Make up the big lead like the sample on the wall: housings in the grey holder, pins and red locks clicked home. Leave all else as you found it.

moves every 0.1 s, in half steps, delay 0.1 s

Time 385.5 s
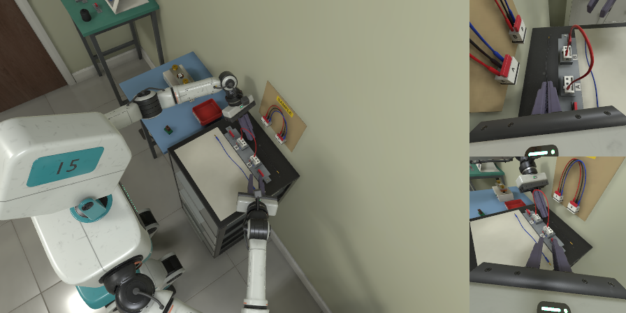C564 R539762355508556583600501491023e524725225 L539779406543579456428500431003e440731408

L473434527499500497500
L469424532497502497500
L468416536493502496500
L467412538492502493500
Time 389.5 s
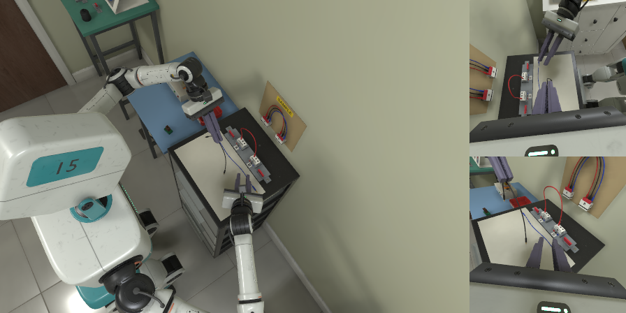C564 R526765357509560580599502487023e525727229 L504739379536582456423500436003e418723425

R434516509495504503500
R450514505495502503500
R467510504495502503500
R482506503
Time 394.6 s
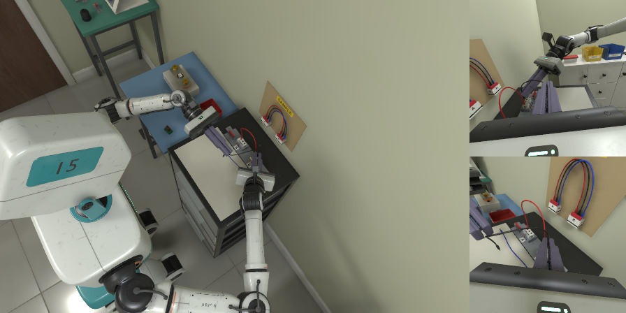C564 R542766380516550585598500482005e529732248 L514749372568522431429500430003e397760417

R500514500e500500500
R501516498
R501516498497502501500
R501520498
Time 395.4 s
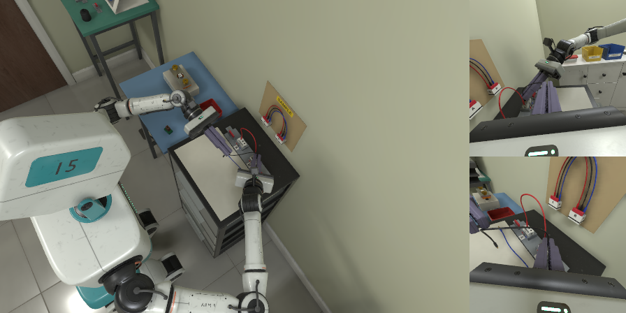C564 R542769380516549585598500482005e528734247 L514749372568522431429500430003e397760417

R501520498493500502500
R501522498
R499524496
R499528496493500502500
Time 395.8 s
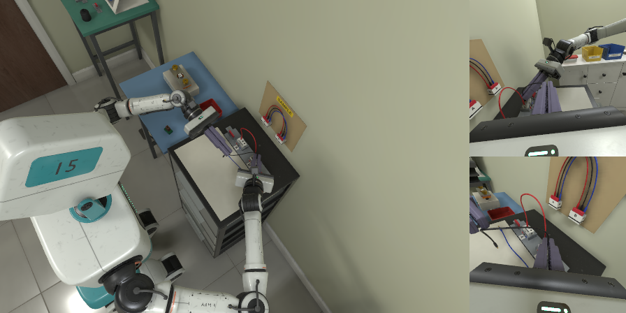C564 R542769380516550585598500482005e529733248 L514749372569522431429500430003e397760417

R501530496
R501528496
R499528496
R499530496
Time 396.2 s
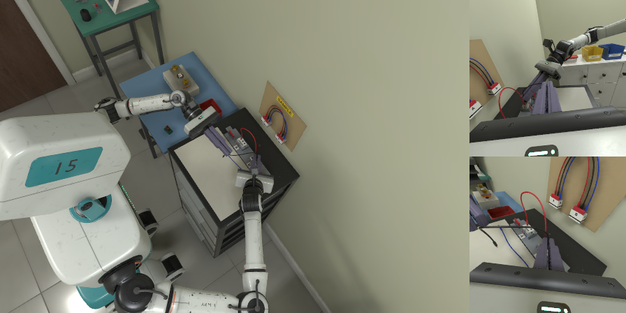C564 R542770380515550585598500482005e528734248 L514749372569522431429500430003e397760417

R499530496491502503500
R499534496
R500536494491500503500
R500538494
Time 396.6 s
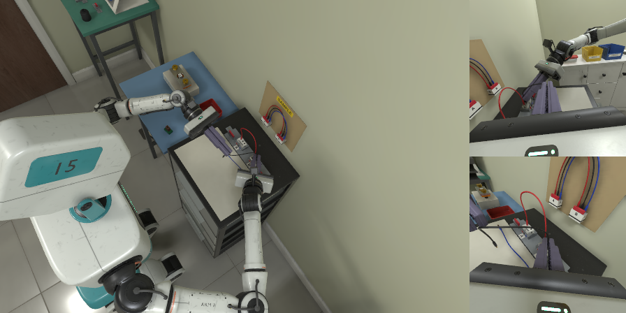C564 R542770380516550585598500482005e528734248 L514749372569522431429500430003e397760417

hold
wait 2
R499534496
R501528496492502504500
R501520496495500503500
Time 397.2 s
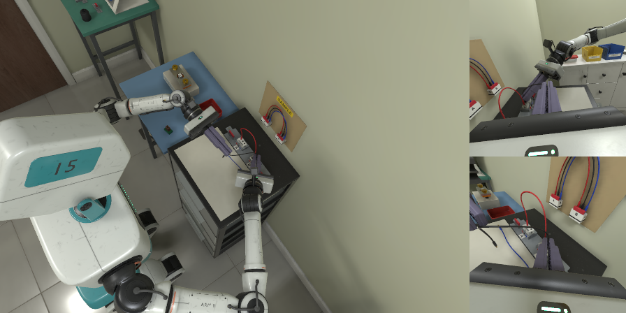C564 R542770380516550585598500482005e528734248 L514749372569522431429500430003e397760417

R501510498497500501500
R501504498
R500500500500502500510
R500500500500500500509
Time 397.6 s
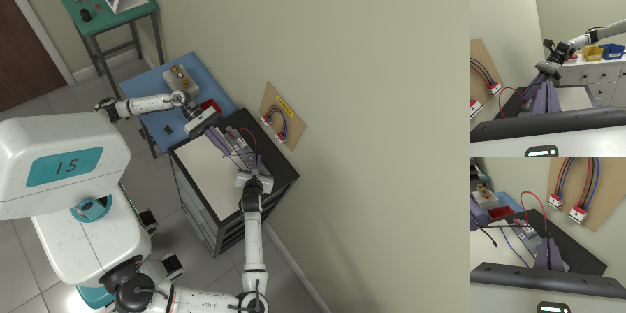C564 R542770380516550585598500482005e528734248 L514749372568522431429500430003e397760417

hold
hold
R501498498500500500503
R499496491
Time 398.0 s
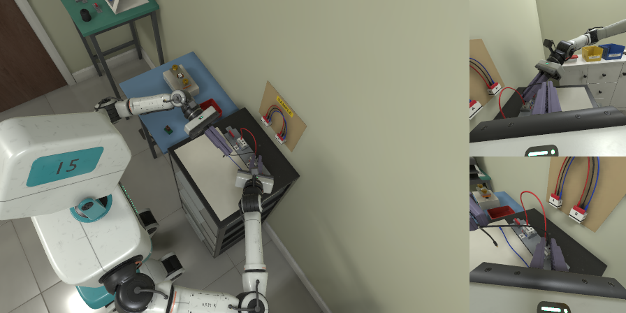C564 R542770380516550585598500482014e528734247 L514749372568522431429500430003e397760417

R497492478500500500510
R494484460
R491478449
R490480453e495480450 L501500498
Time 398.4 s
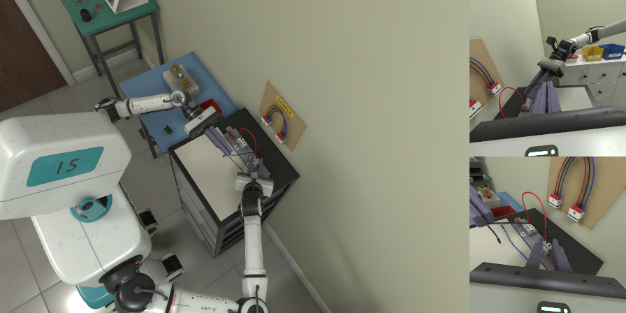C564 R541768375516550585598500482024e528733242 L514749372568522431429500430003e397760417

R492484466e496482465
R497492482
R499498496
hold
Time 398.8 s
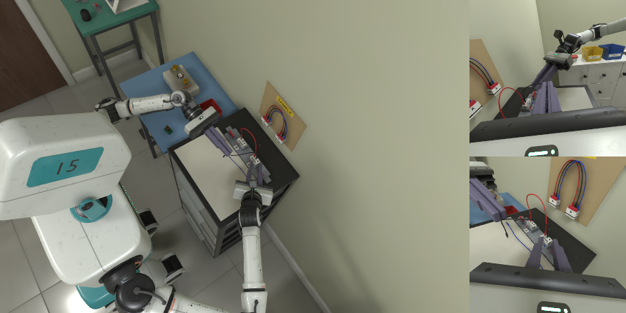C564 R540765367516550585598500482024e527730235 L514749372568522431429500430003e398760417

hold
R487500496502500501500
R471502491504498499500
R448504486504496499500
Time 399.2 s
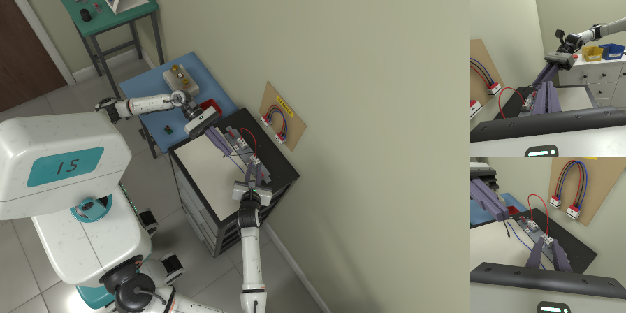C564 R538765367515549586598500482024e527730234 L514749372568522431429500430003e398760417

R430502482506494500500
R420502487506494500500
R416502492506496500500e490526493
R421502504506498502500
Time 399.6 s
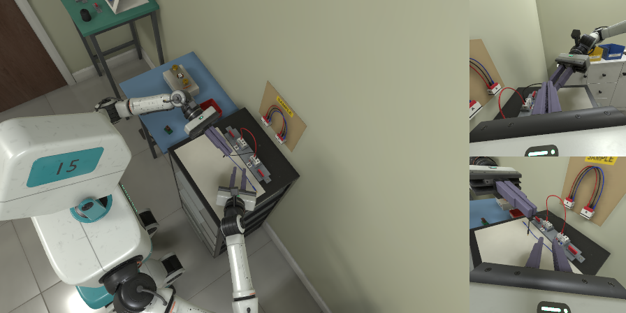C564 R522765364512545588599500486024e524735230 L514749372568522431429500430003e398760417

R432502516505498504500
R454504527508498509500
R475508532510498514500
R491508529510500514500
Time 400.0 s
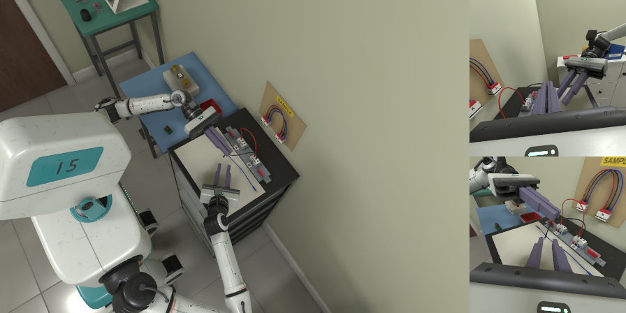C564 R509766368509541591599506487024e523743234 L514749372568522431429500430003e397760417

R500506519507500511500
R503504509
hold
R500500500
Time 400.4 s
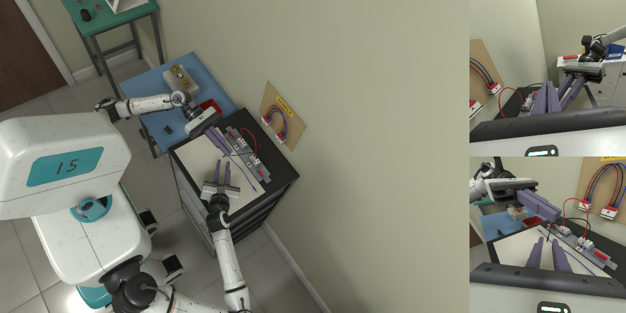C564 R509767371507537593598513488024e522747236 L514749372568522431429500430003e397760417

hold
R500500500502500501496
R501502504
R503506511502500501500
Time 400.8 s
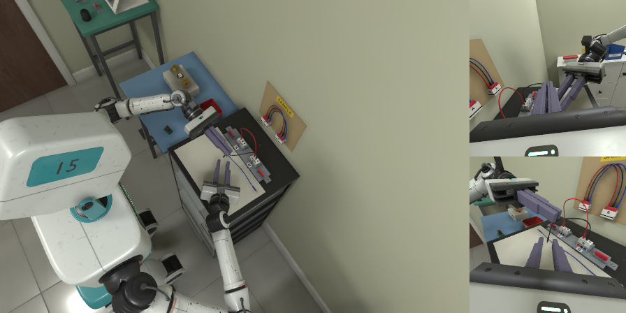C564 R509767372507537593598513488024e522747236 L514749372568522431429500430003e397760417

R504508520504500501500
R502510526505500504500
R502512528
R502510526502500501500e493522523
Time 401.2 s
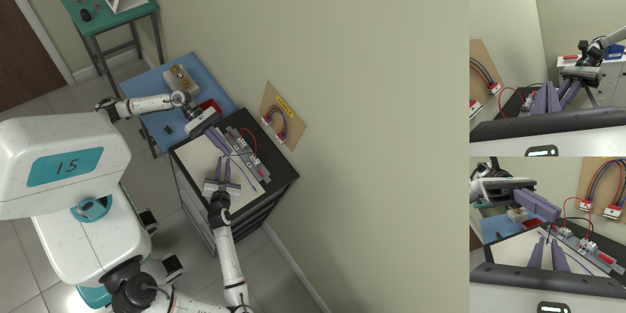C564 R510769376506535594598515488020e521750239 L514749372568522431429500430003e397760417

R502506520e492520518
R500506513
R499504508
R501500504
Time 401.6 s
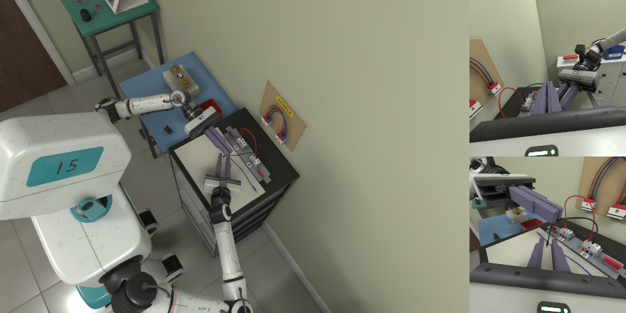C564 R510771380506534594598515488020e520753243 L514749372568522431429500430003e397760417

hold
R501500498500500500480
hold
R500500500
hold
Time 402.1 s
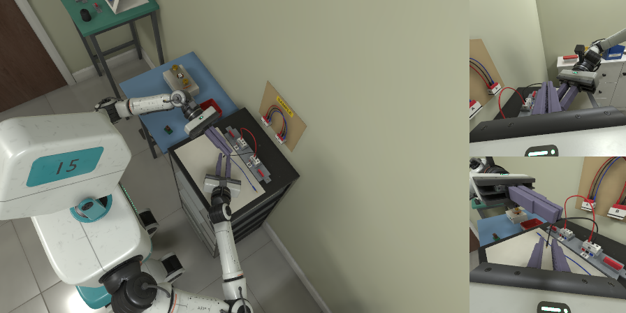C564 R510771380506534594598515488019e520753243 L514749372568522431429500430003e397760417

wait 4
L500500500500500500511
hold
hold
hold
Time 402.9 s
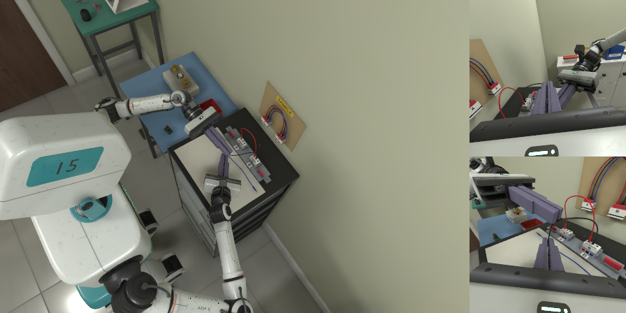C564 R510771380506534594598515488004e520753243 L514749372568522431429500430003e397760417

hold
hold
L497496501
L496486505
L489480515
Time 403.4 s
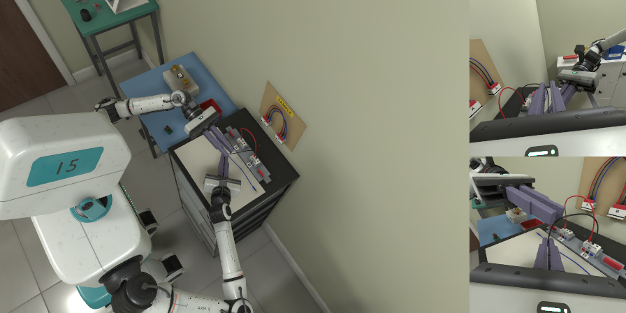C564 R510771380506534594598515488004e520753243 L514749372568522431429500430014e397760417

R502498501 L479484525
R509496505496502499500 L469498538
R522490511493502496500 L460516548500498500500
R538484520488502492500 L460530552501494503500
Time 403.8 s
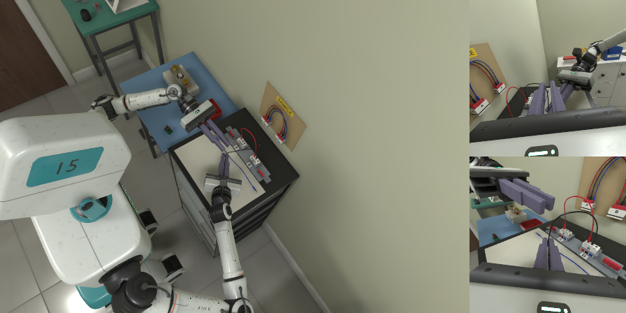C564 R511770381507535594598515488004e520753244 L510746377569522431429500430014e394758419

R552478527483504488500 L468532549501488503500
R555478532481506488500e527444553 L478530543501480504500
R552480535482506490500 L488526538503472505500
R542486539488504492500 L493524536505468506500
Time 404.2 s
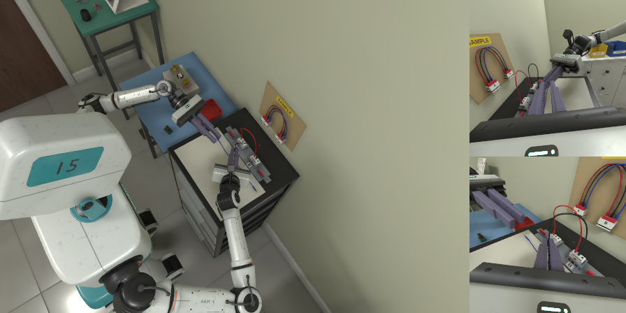C564 R521766386512545589599505484004e526743253 L503753388574524438436499423014e381758420

R527494542493502496500 L494522534502468507500
R516502541497502497500 L494522534502468507500
R510506535 L493522536505468506500
R505506525 L494520534505470506500
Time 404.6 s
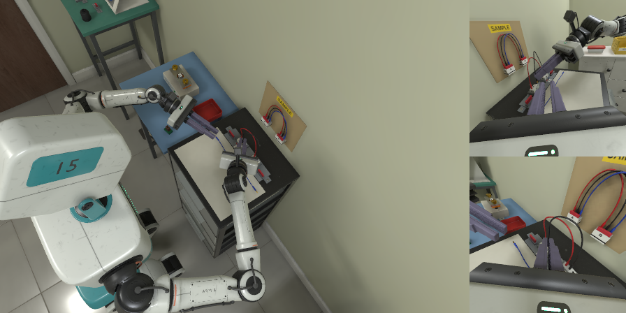C564 R528764395516550585598500482004e527738264 L501758396586529458457499410014e370753421

R501504515 L494520532503470505500
R502502507 L493516527501474504500
L494510519501482503500
L496506511501490503500
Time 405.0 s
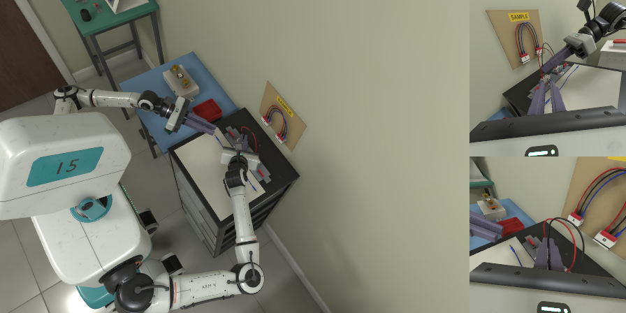C564 R529765399516550585598500482004e527739267 L500762402591533477476500403014e363748421

hold
hold
R500504500
R500508500
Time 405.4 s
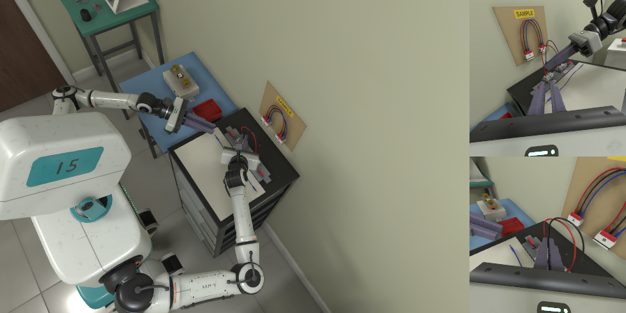C564 R529765399516550585598500482004e527739267 L499763404592534483482500402014e362748421

R500512500
R500514500
R500516500
R498518499497498501500
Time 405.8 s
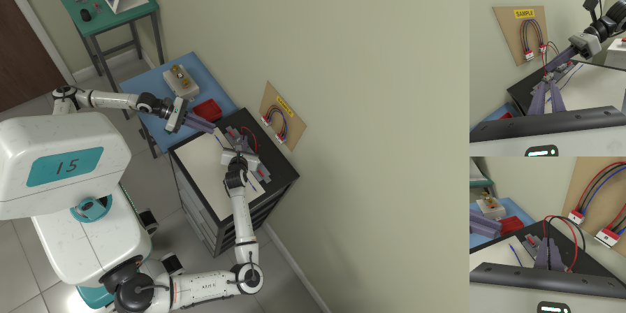C564 R529768399516550585598500481004e526740267 L499763404592535483482500402014e362748421

R498520499
R501522498496500501500
hold
hold
